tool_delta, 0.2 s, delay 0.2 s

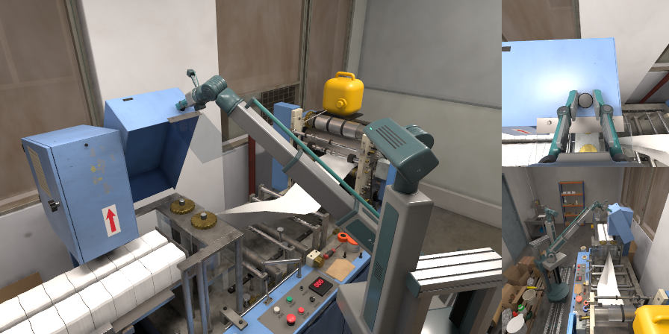R -276 343 1301, -64 43 63, 70 0 71, 26. Base. Camera 1979, 0 43 90, 100 0 0

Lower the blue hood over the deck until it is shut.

R407499445500521500486
